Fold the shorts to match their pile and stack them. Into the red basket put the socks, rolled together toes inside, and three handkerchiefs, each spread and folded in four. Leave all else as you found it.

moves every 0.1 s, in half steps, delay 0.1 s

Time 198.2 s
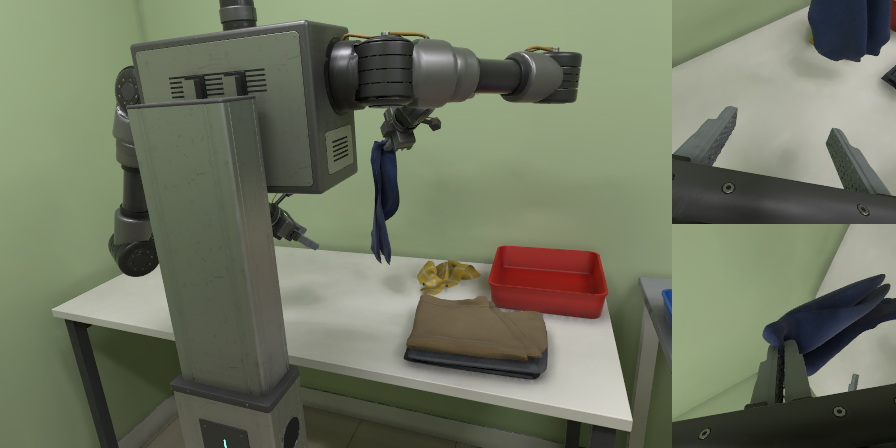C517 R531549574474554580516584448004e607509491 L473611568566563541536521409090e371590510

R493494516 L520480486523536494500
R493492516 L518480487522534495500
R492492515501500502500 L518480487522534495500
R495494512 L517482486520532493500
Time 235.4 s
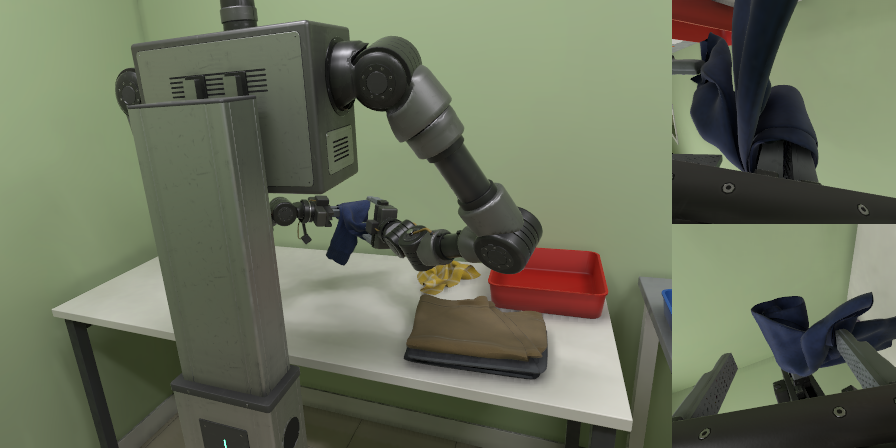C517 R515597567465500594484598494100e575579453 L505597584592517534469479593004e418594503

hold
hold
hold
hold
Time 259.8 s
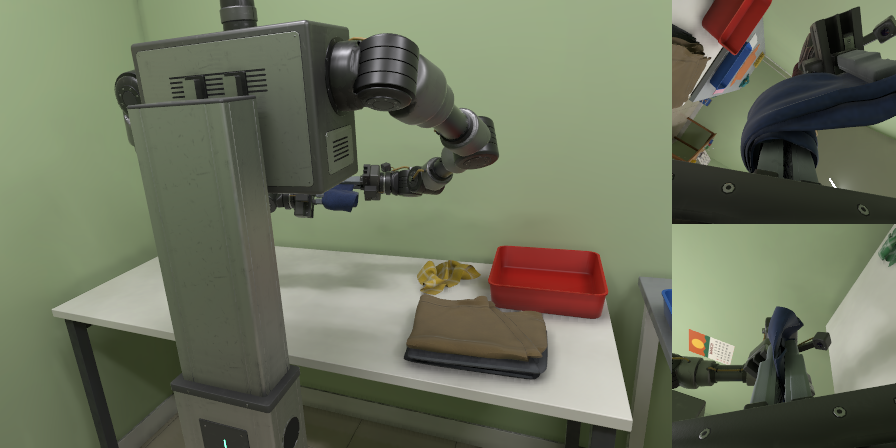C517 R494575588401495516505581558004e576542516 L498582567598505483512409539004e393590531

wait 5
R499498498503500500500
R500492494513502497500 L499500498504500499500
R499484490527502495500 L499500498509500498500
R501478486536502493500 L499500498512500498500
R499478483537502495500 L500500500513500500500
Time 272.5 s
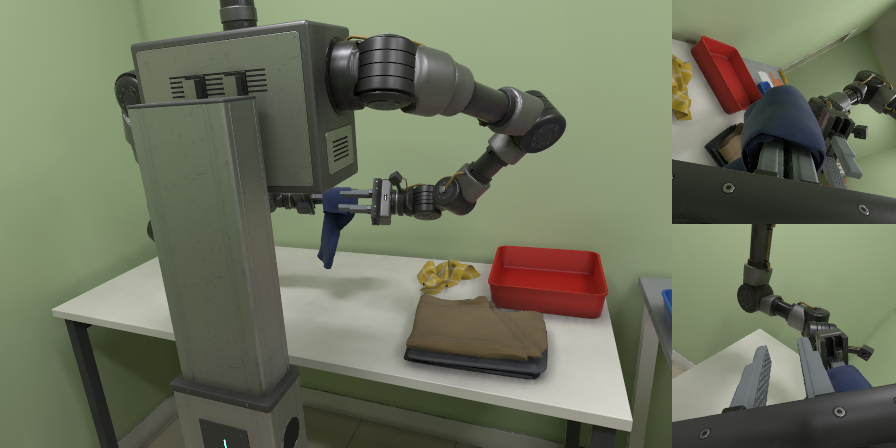C517 R496576535402495517515429569028e600530495 L498582567598505484493426433004e386588535

hold
hold
hold
hold
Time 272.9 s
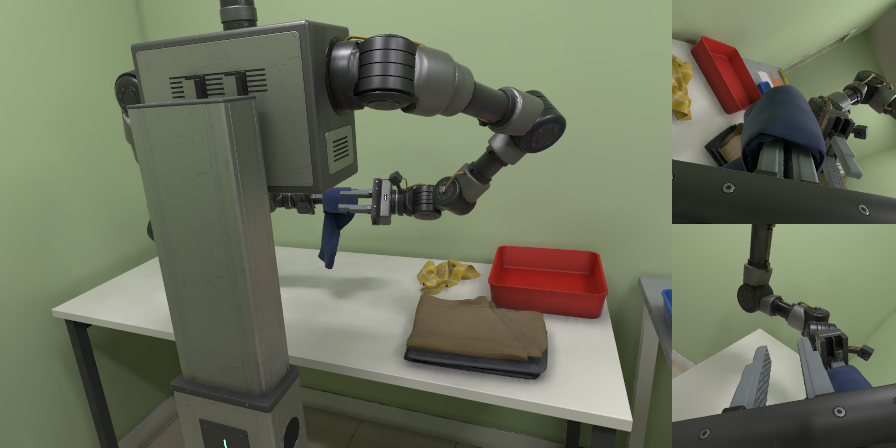C517 R496576535402495517515429569028e600530495 L498582567598505484493426433004e386588535

hold
hold
hold
hold
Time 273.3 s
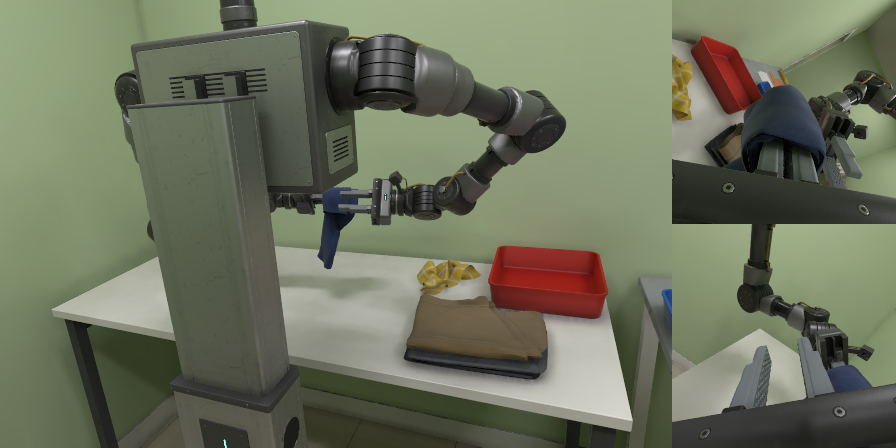C517 R496576535402495517515429569028e600530495 L498582567598505484493426433004e386588535

hold
hold
hold
hold
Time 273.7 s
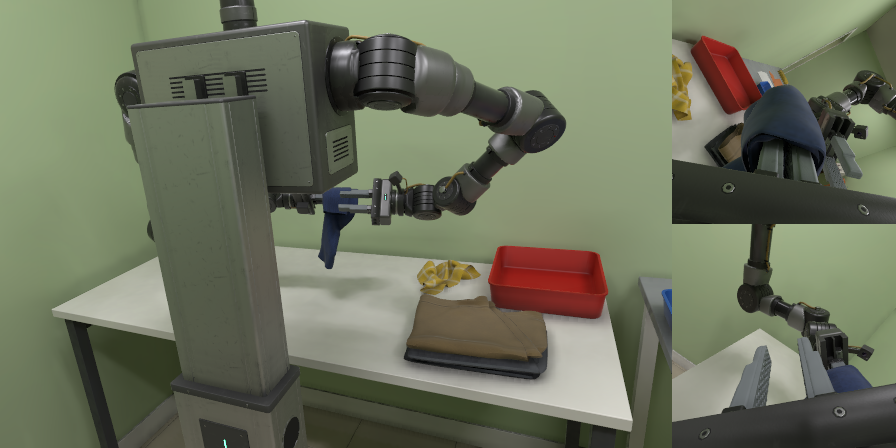C517 R496576535402495517515429569028e600530495 L498582567598505484493426433004e386588535

hold
R503500503487506503540 L501504502500498500500
R506502508471514506540 L503508503
R509502508462518508540 L504510502503496500500
R511500509462518508540e514518457 L504508502503496500500
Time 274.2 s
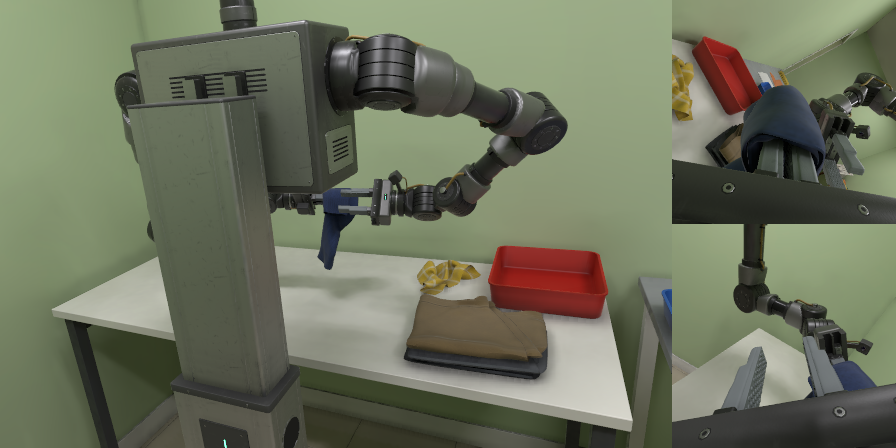C517 R497576536403495523521439576052e601532491 L498583567599505484493426433004e387588534

R509502511464518507540e512518458 L504510502503494500500
R509502511464518507500 L503510503
R509502511464518507500 L503510503503496500500
R509502511462518508500 L503508503503496500500
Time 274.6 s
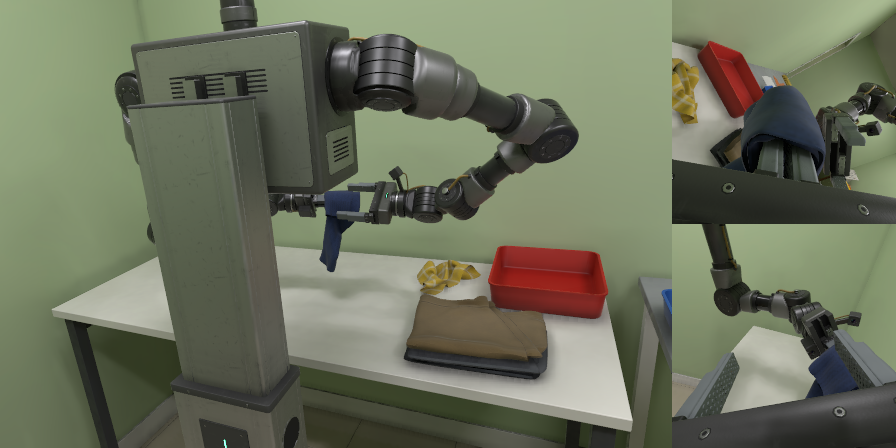C517 R499576538407498535534460586100e604535484 L499585568599506488496427432004e387589533

R511504509462518508500 L503510503503496500500
R509504508464518507500 L504508502502496499500
R509502508464518507500 L504508502502496499500
R511504509461518507500 L504510502501494502500
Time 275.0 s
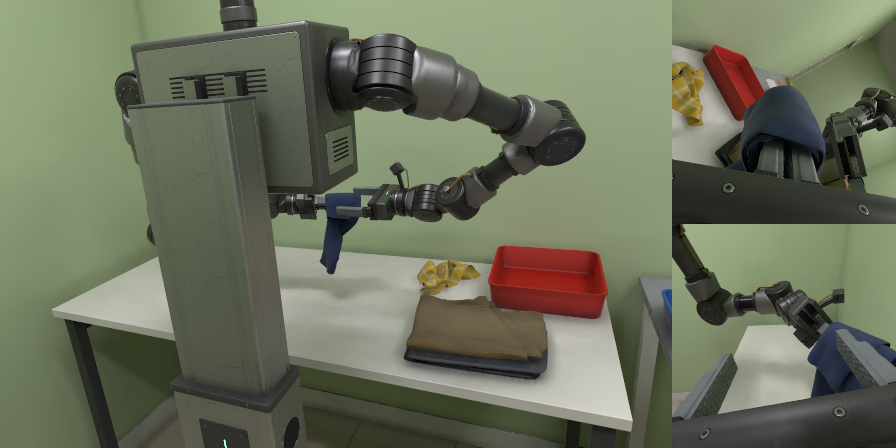C517 R501577540412504547546485588100e605535480 L499586568599506490497428431004e387589531

R511504509462518508500 L503510503
R509504508464518507500e508488494 L503510503503496500500
R509504508464518507500e506488498 L503508503502496499500
R509504508464518507500e506486498 L504510502502496499500
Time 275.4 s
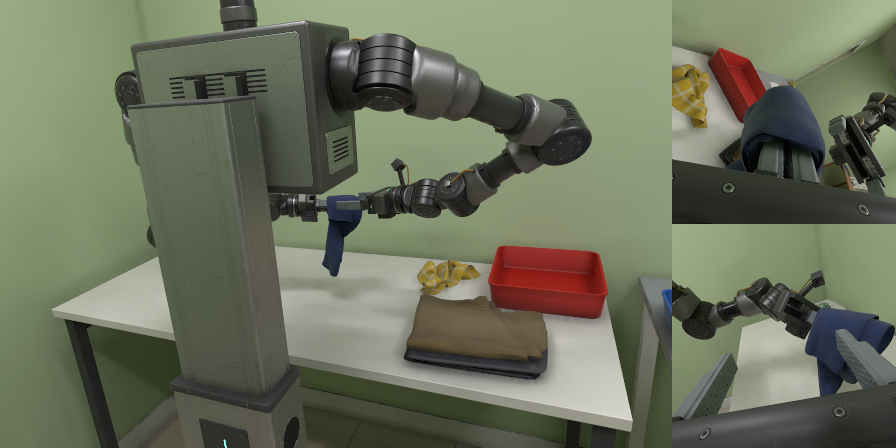C517 R502578542417511554555507583100e606534478 L500588569600506493500428430004e388590530

R509506508464518507500 L503510503503496500500e510504487
R511504507464518507500 L503508503503496500500e510504487
R511506507462518508500 L504508502501494502500e505506488
R509504505461518507500 L505508503e502504490
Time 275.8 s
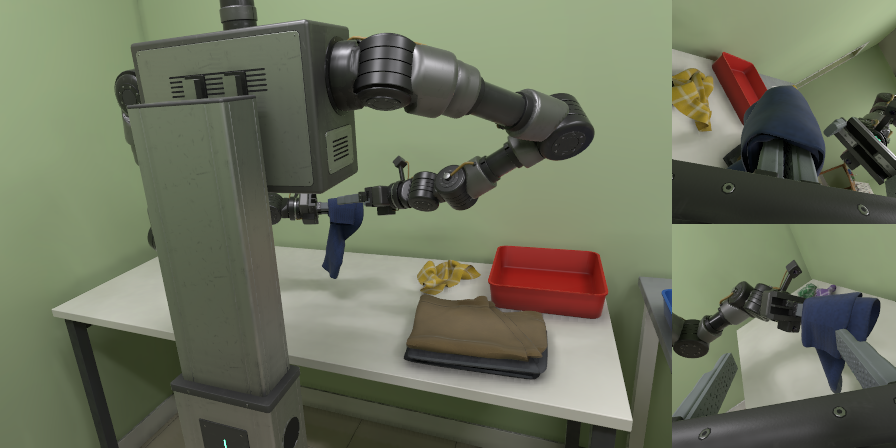C517 R504579543423522560564529571100e607531478 L501590569600506496501429429004e389591527

R508504506463518505500 L503510503503496500500
R508504506464518507500 L501510504503496500500
R509506505464518507500 L503510503503494500500
R509506505464518507500 L504508502
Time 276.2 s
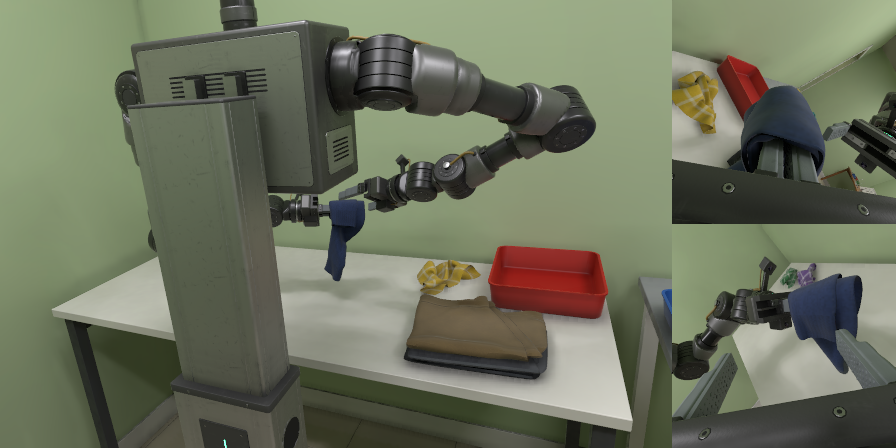C517 R506580544429534562570548553100e608528479 L501592570600506499503430428004e390591526

R507508512469522510500 L505510503503496500500
R504510517473528515500 L504510505503496500500
R504512520476532515500e490512519 L504512505503494500500
R505510522478534514500 L504512502501494502500
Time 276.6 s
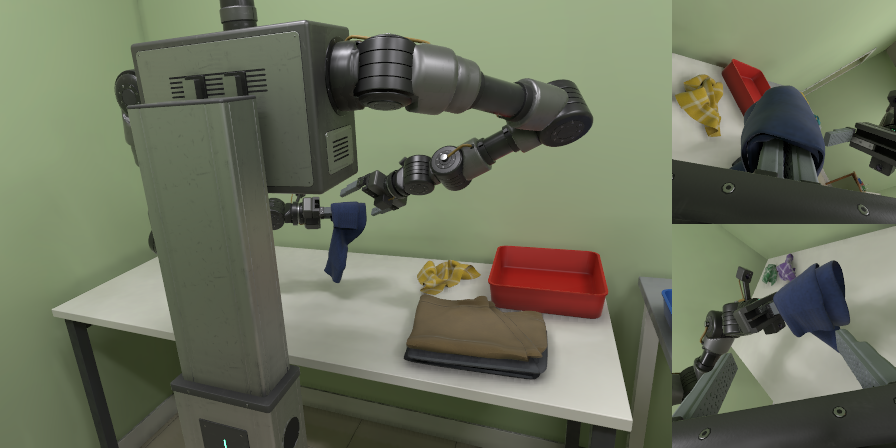C517 R508582547437543565572564526100e607527483 L502594571600506502506431428004e391592524

R504510520480532514500 L504512502501494502500
R504512520479532515500 L504510502503494500500
R505512519479532515500 L504510505
R505512519478532514500 L504510505503496500500
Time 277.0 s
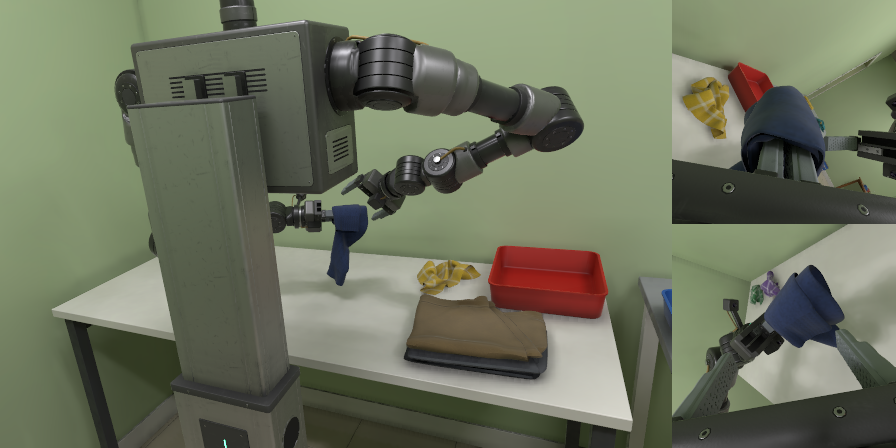C517 R509583551447547570569573504100e605529486 L503596571600507506509432427004e392592522

R505512519478534514500 L504512505501494502500
R505510522478534514500 L504512502501494502500
R504512520479532515500e482490544 L504512502503494500500
R504512520479532515500e482482547 L505510503
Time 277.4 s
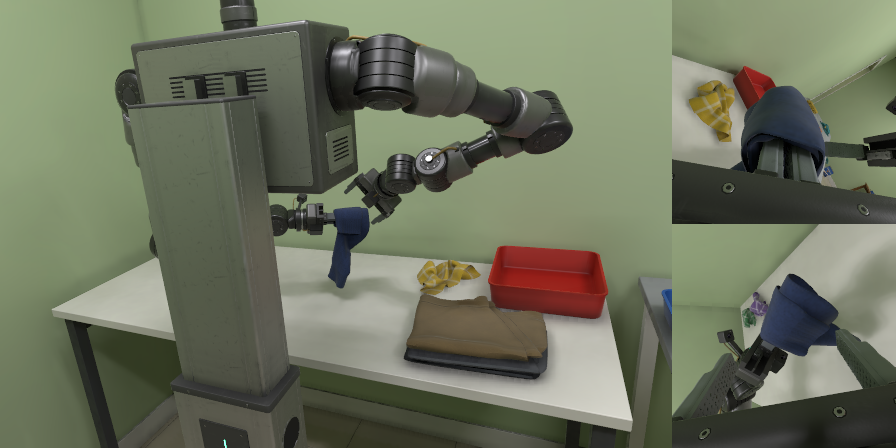C517 R510586554458554573559577477100e602530491 L504599572599507509512433427004e393593520

R504512517478532514500e480474551 L505512503503494500500
R504512517478532514500e477466556 L504510505
R503514516478532514500 L503512503501494502500
R503514516478532514500 L504510505503494500500
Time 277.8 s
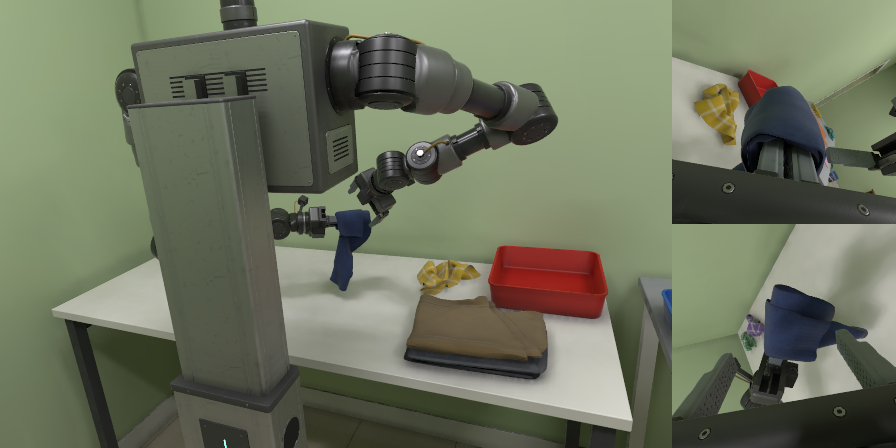C517 R511588558468561573544578454100e598526501 L505601572599507512514434426004e394593518

R504512517478532514500 L503512503503494500500
R504512517476532515500e457446564 L504512502
R504514515476534515500e453452563 L504510505501496502500
R504512515478532514500e448452559 L505510503501494502500
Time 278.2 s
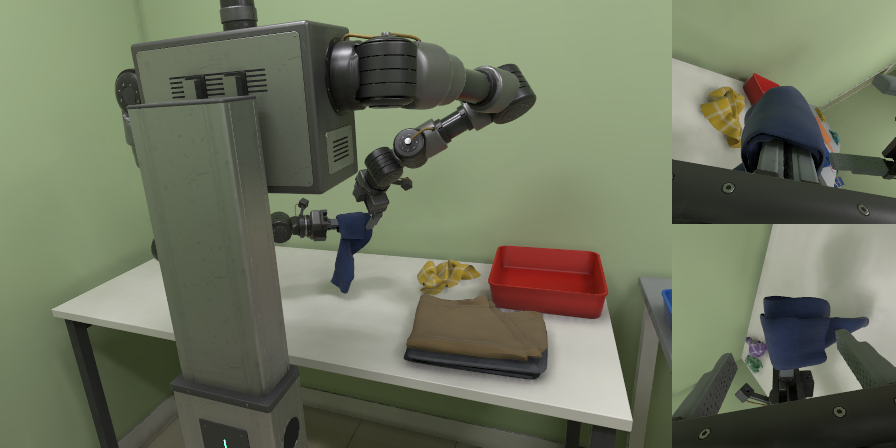C517 R511591562478570568521572434100e589514516 L506603573598507516517435426004e395594516

R505508509486522509500e461460543
R503504503e481480521
Re494496505
hold
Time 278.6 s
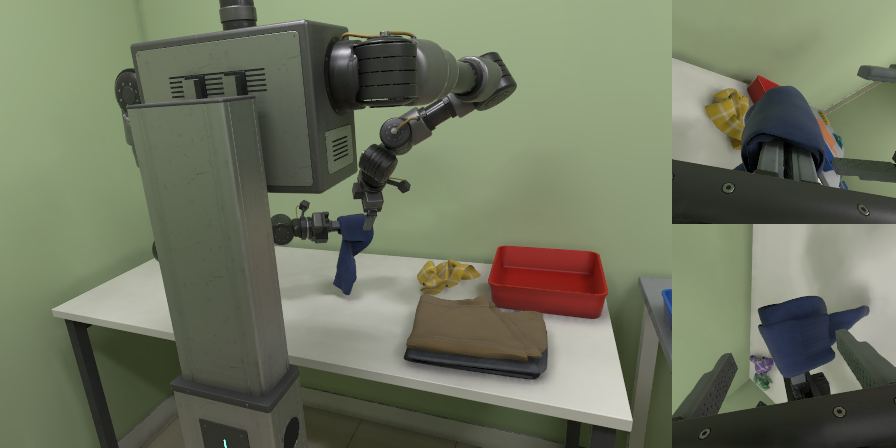C517 R512593564483574565509567426100e584509522 L506604574598507518519436426004e396594515

hold
hold
hold
hold
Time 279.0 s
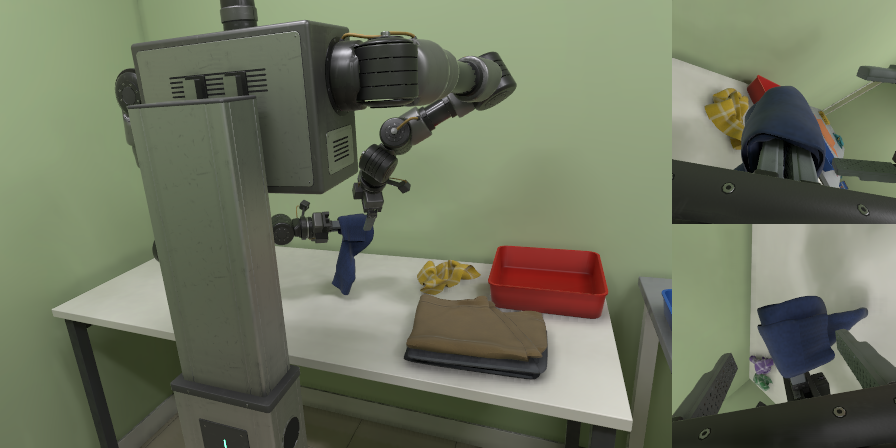C517 R512593564483574565509567426100e584509522 L506604574598507518519436426004e396594515

hold
hold
hold
hold
hold
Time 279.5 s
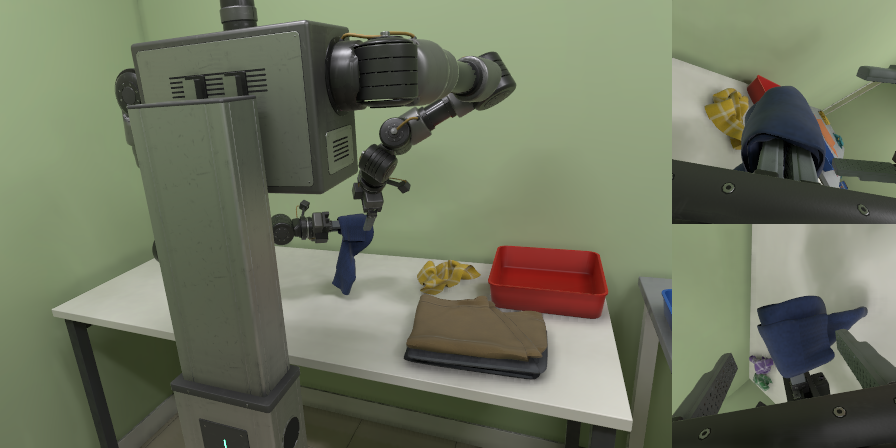C517 R512592564483574565509567426100e584509522 L506604574598507518519436426004e396594515

R506506482502498512490 L499494498487502497500
R517510465504496523500 L497486497472504495500
R530512451507496530500 L499480498464504494500
R533508452512496529500 L502480496463504497500
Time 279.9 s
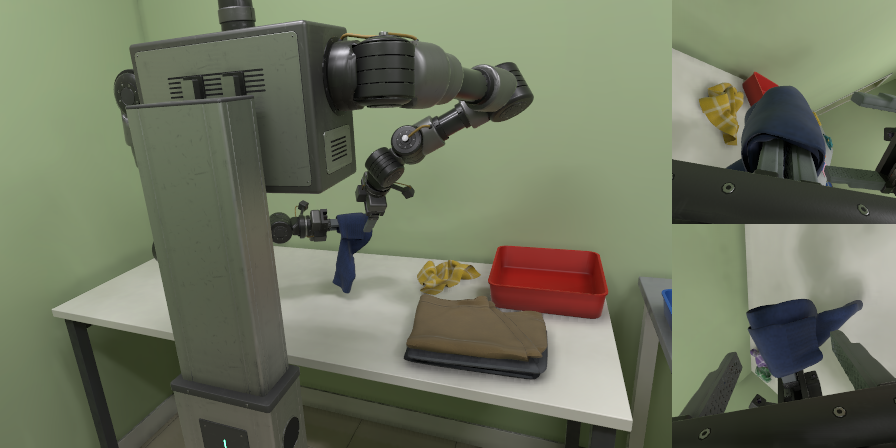C517 R513594560475572565504568427090e592516513 L505603574598507516516427434004e396594516

R530510451513498531500 L499480496462504495500
R526508457512498529500 L495480497462504495500
R524508457510496531500 L493480501461502494500
R523510459510496531500 L494480500462504495500
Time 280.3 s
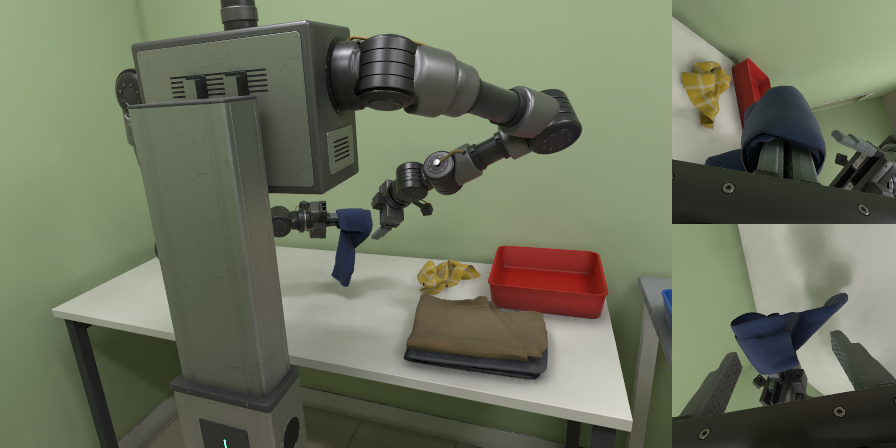C517 R520596549459559570489573432090e606531481 L505598573599508511512410457004e397594517

R517520473504492533500e515508443 L496476495462506495500
R504526492497488537500 L494470492462506498500
R492530506492486538500 L491468492459506498500
R488532507492486538500 L486468496459508498500
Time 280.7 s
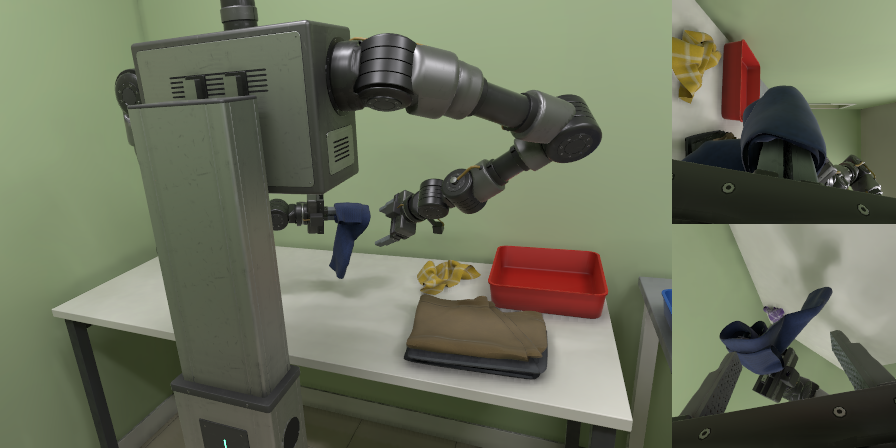C517 R521601546442547566477568431090e607533474 L504593571600508506509402482004e397593519

R490530506492486538500 L486468493459508498500
R491528505492484538500 L488466489460508499500
R494530505492484538500 L490466488459508501500
R494530505492484538500 L489466491459508498500
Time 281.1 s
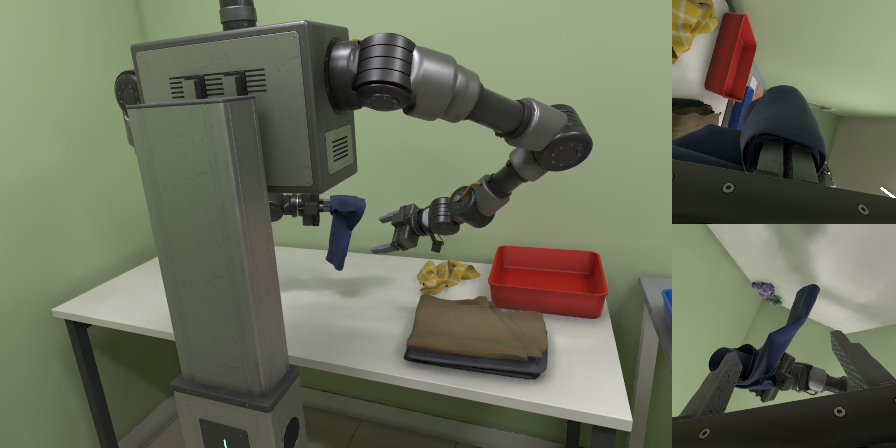C517 R520606548427535558469559425090e605537476 L502587570600508499508400506004e397593522

R492530506491486536500 L489468493459508498500
R489526509491486536500 L489468493459508498500
R482520510486484530500 L492476494462506501500
R478512514482484525500 L495486494464504501500
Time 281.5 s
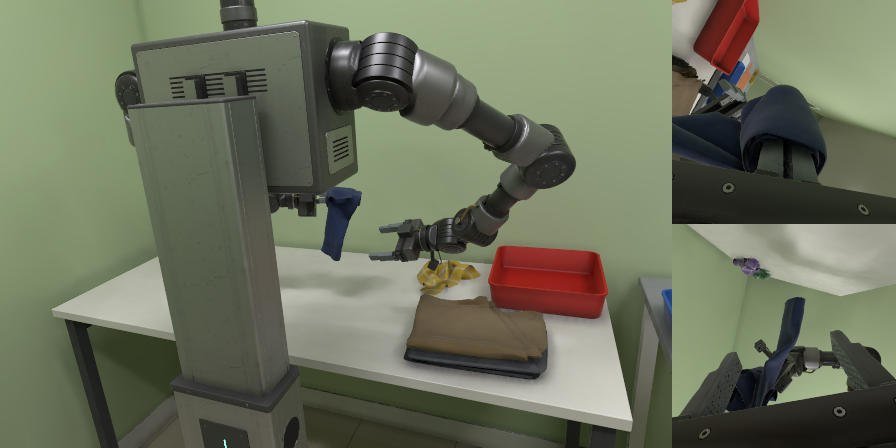C517 R518612549415518549463545419090e600546479 L500581569600506492508406533004e396592526

R474508516480482522500 L496490495466504503500
R473506518478482521500 L495492497465504506500
R473506518478482521500 L495492497465504506500
R473506518478482521500 L495492497465502506500
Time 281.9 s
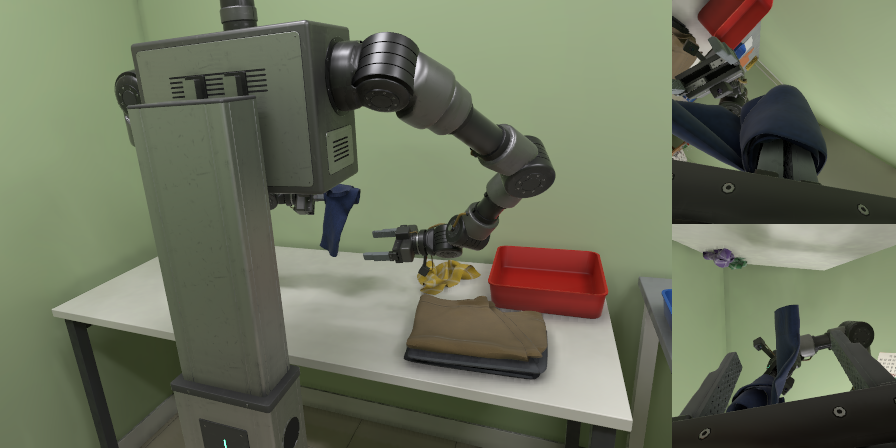C517 R512613553406509534469525408090e592553487 L499579568599506488512418556004e397591528

R473506518478482521500 L496492495466502503500
R474504519478482521500 L496492495466504503500
R474504519478482521500 L496492495466504503500e486494517
R476506518480484520500 L495492497468504506500
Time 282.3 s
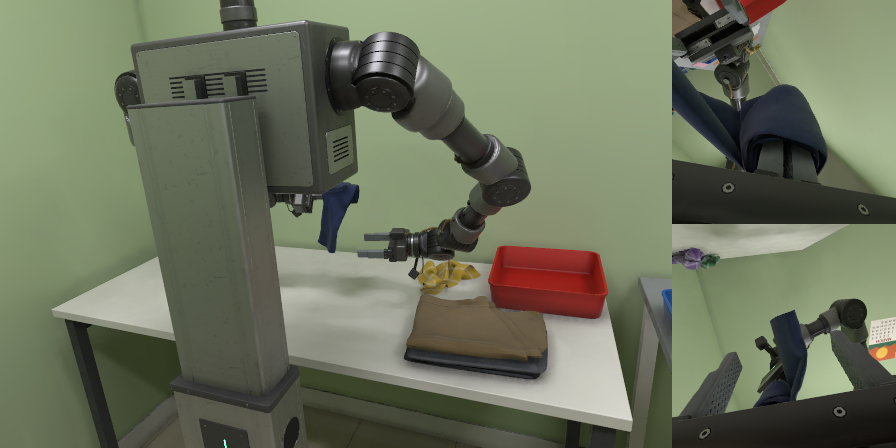C517 R508614556403501523477509403090e585558492 L498578567599505485515432572004e397591529

R483504511488490513500 L496496498480502504500
hold
hold
R502498499
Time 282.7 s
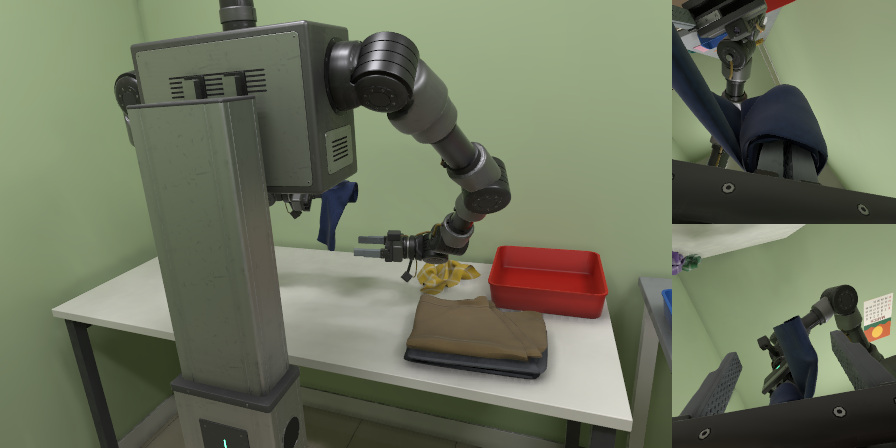C517 R505615558402495517483500401090e577563496 L497577567598505483517441579004e395590531

R500498500500500500500
hold
R498500501
hold
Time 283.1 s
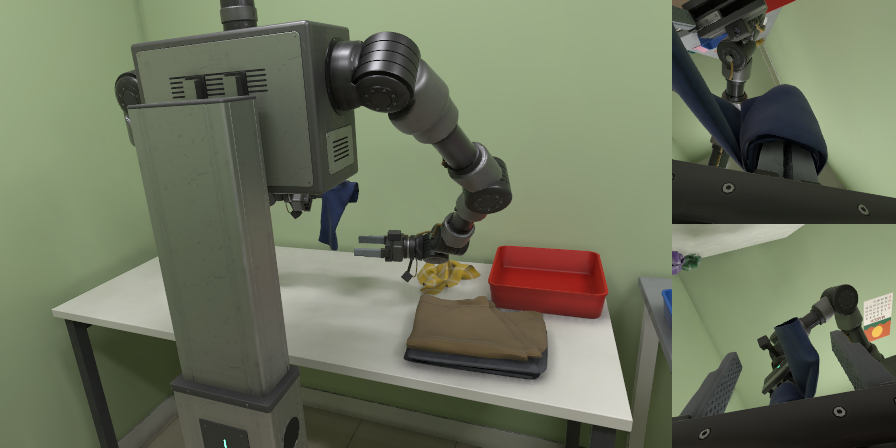C517 R505615558402495517483500401090e577563496 L498577567598505483517441579004e395590531

hold
hold
hold
hold
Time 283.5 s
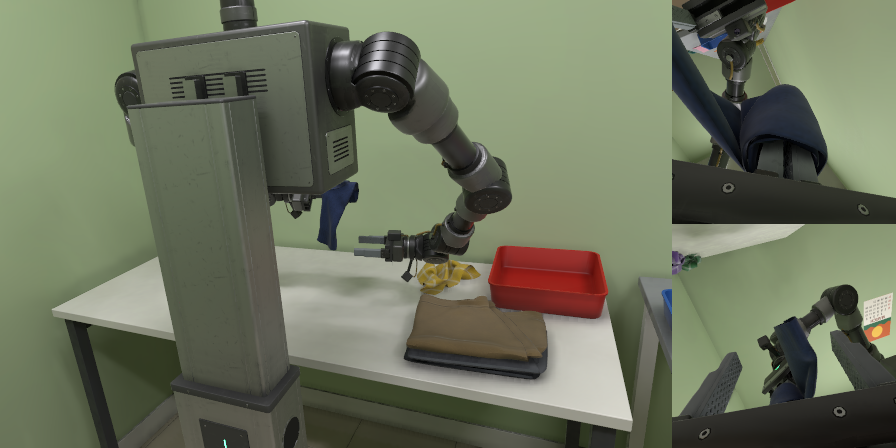C517 R505615558402495517483500401090e577563496 L498577567598505483517441579004e395590531

hold
hold
hold
hold
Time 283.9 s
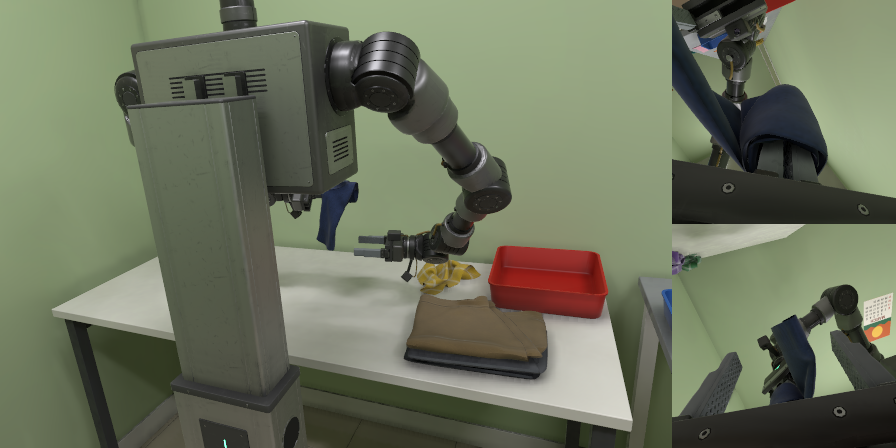C517 R505615558402495517483500401090e577563496 L498577567598505483517441579004e395590531

hold
hold
hold
hold
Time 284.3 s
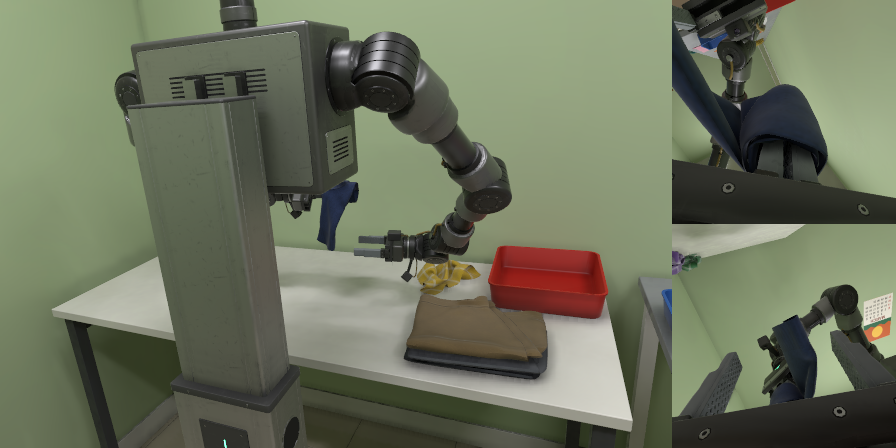C517 R505615558402495517483500401090e577563496 L498577567598505483517441579004e395590531

hold
hold
hold
hold
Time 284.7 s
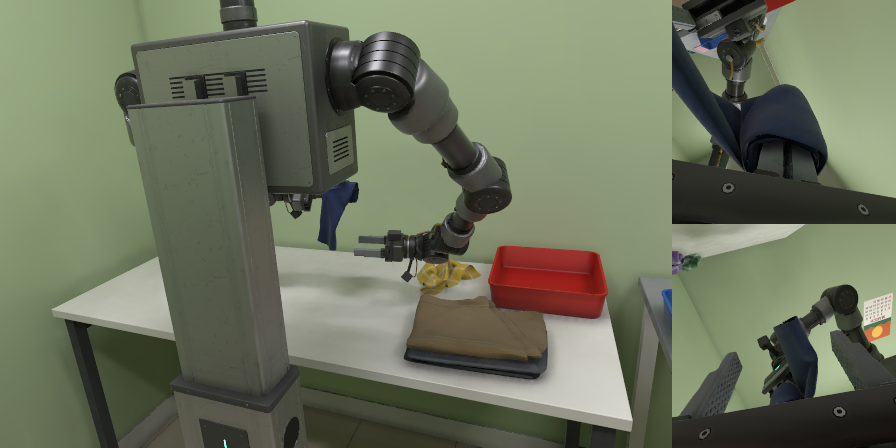C517 R505615558402495517483500401090e577563496 L498577567598505483517441579004e395590531

hold
hold
hold
hold
hold
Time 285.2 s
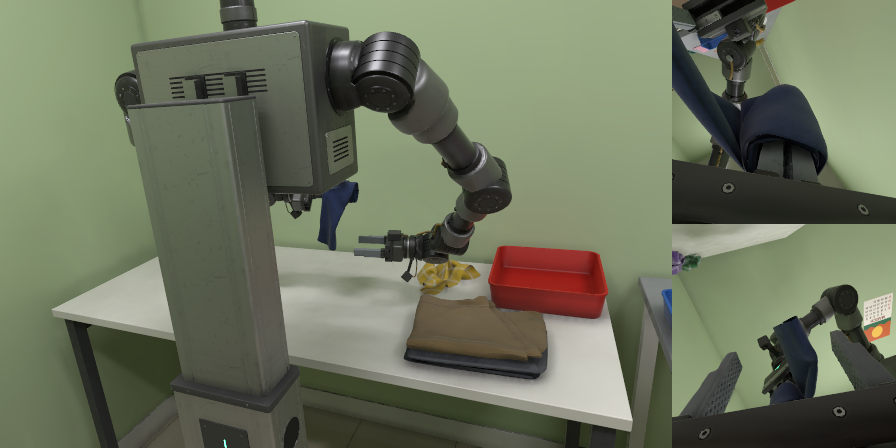C517 R505615558402495517483500401090e577563496 L498577567598505483517441579004e395590531

hold
R484490500
R466480500
R455474499
R455476499
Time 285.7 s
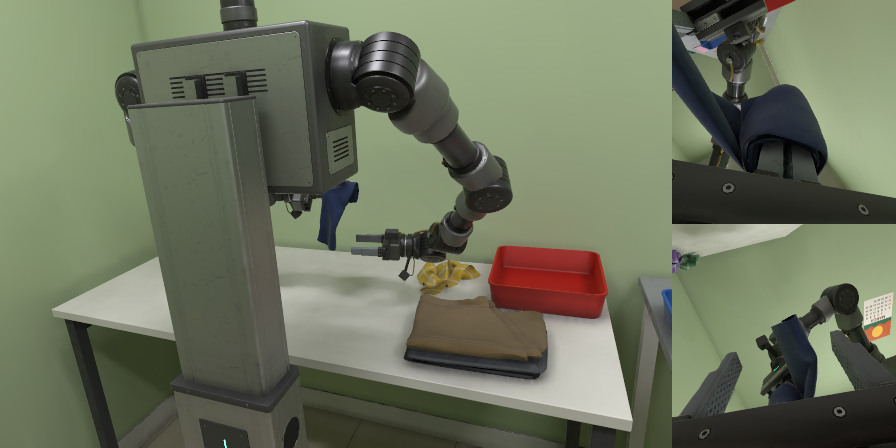C517 R502613558402495517483500401090e577562497 L498577567598505483517441579004e395590531

R453484503
R448490507
R445496509
R442496509e472506523
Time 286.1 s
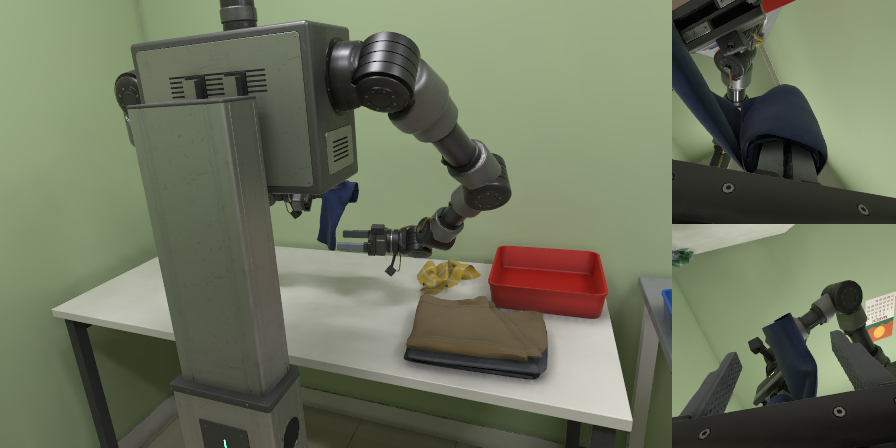C517 R491609558402495517483500401090e575562499 L498577567598505483517441579004e395590531

R442498509
R447496508
R465498506
hold
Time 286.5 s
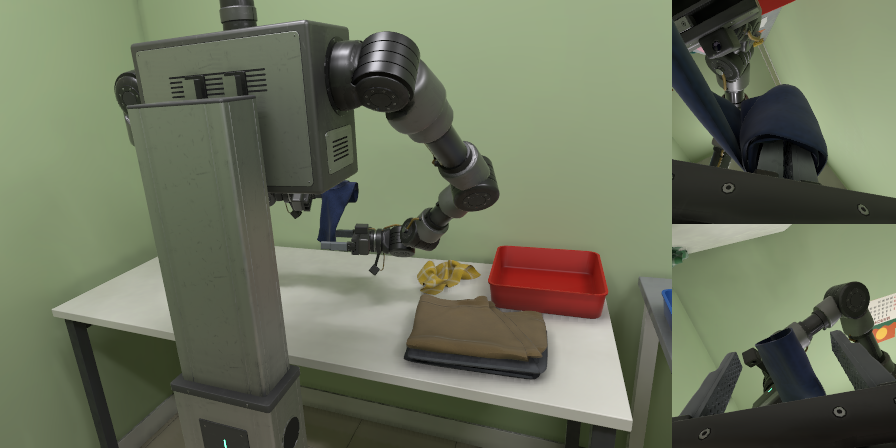C517 R482609560402495517483500401090e571563503 L497577567598505483517441579004e395590531

hold
hold
hold
R500500500500500500460
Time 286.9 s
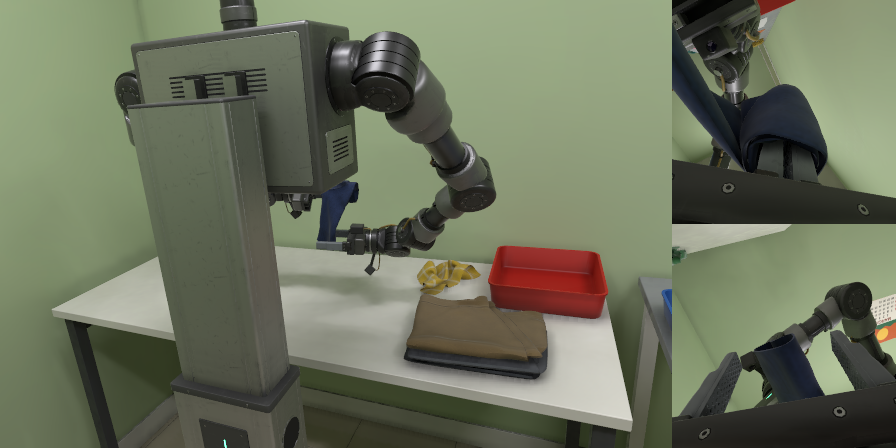C517 R480609560402495517483500401090e570563503 L498577567598505483517441579004e395590531

R500500500500500500460
R500500500500500500460
R500500500500500500460
R500500500500500500460
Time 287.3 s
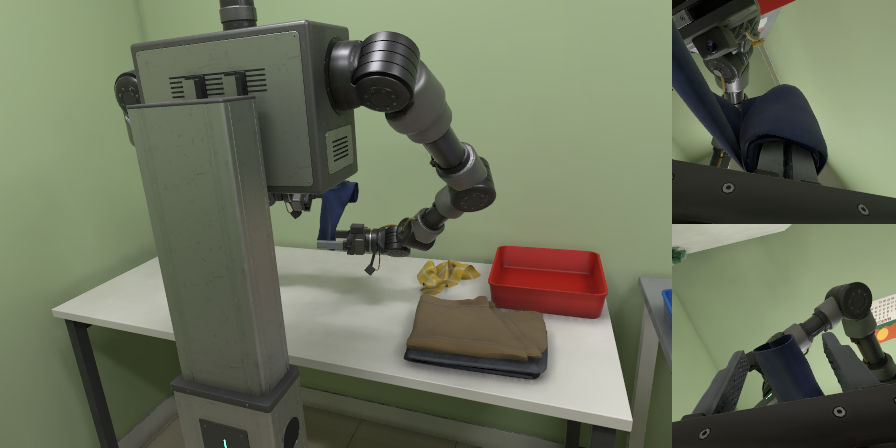C517 R480609560402495517483500401060e570563503 L497577567598505483517441579004e395590531

R500500500500500500460
R500500500500500500490
R500500500500500500490
R499500498500500500491
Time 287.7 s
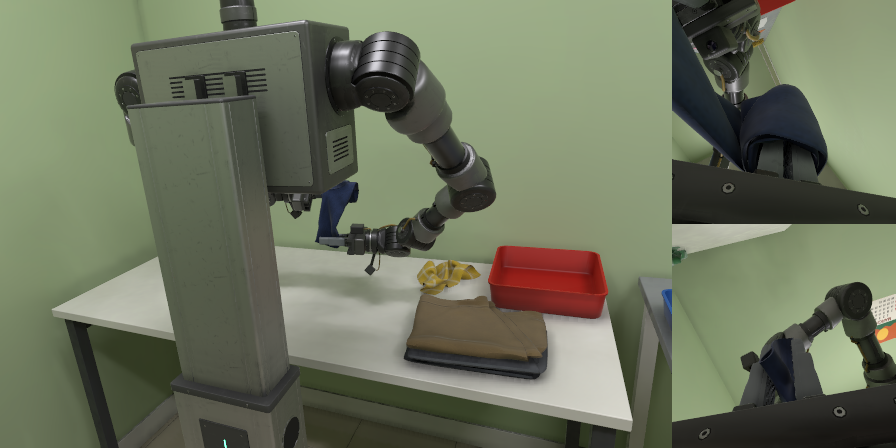C517 R480609560402495517483500401018e570563503 L498577567598505483517441579004e395590531

R499498498500500500490
R500500500500500500490
R501500502500500500495
R500500500500500500491
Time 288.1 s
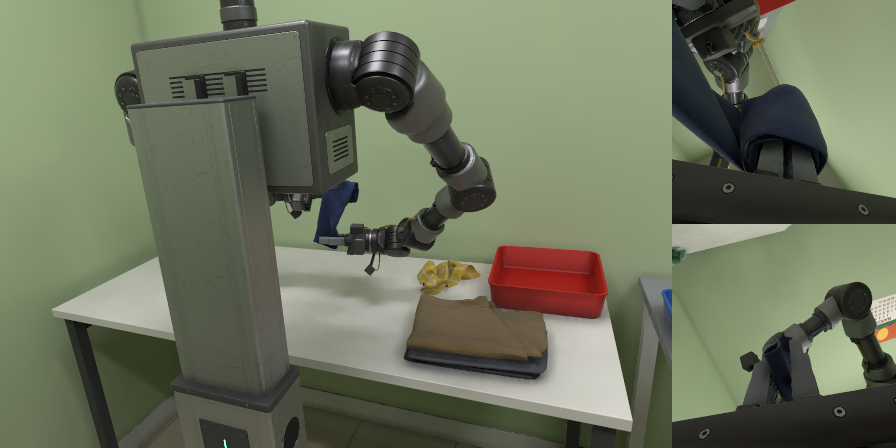C517 R480609560402495517483500401018e570563503 L498577567598505483517441579004e395590531

R499498498500500500492
R500500500500500500495
R500500500
hold
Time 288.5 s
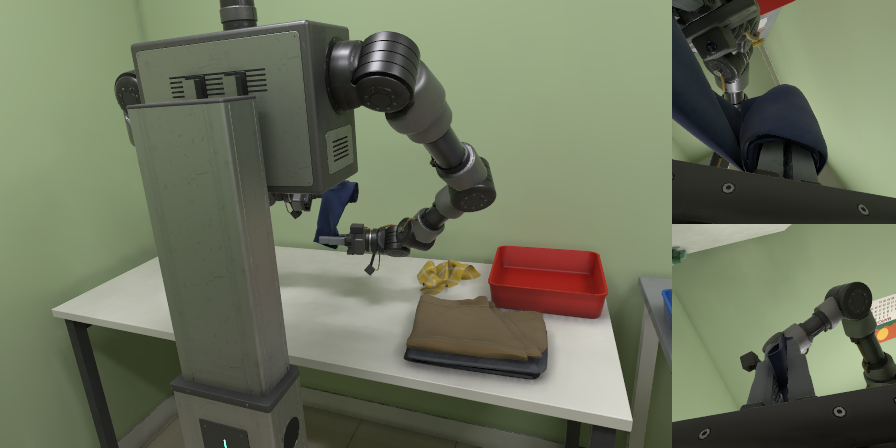C517 R480609560402495517483500401006e570563503 L498577567598505483517441579004e395590531

hold
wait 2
R506502516509500498500
R514502532519500497500 L500498500502500499500
R516498544527500495500 L500500500504500499500
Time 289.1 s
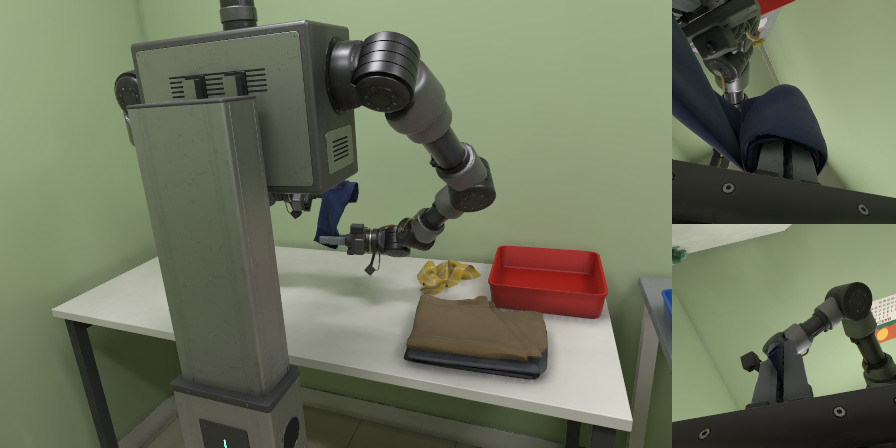C517 R481609562402495517483504402003e569563505 L498577567598505483517441579004e395590531

R516496544535502494500 L498500501504500499500
R515492542539502493500 L500500500504500499500
R517490538539504493500 L500498500504500499500
R517486538539504493500 L500500497506500500500
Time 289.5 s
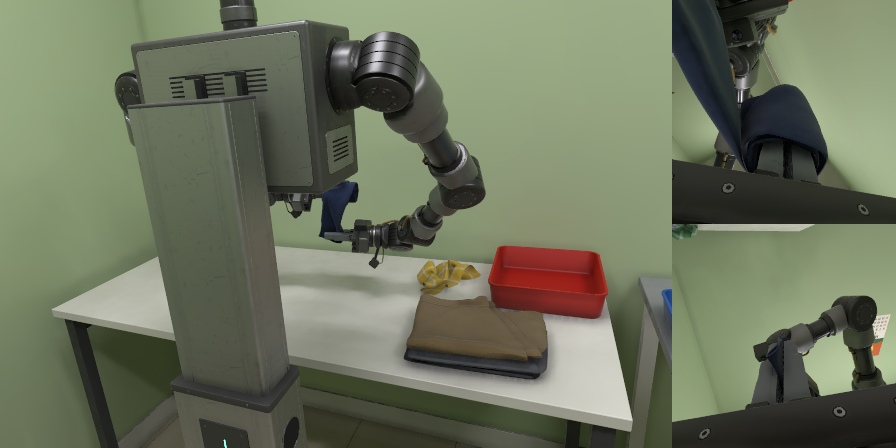C517 R484608571401495516483527405003e565562509 L497577567598505483516438577004e395590531

R517484538540504492500 L500500500506500500500
R515482537542502494500 L500500500504500499500
R515482534540502492500 L500500500506500498500
R516478531539502493500 L499500498507502499500
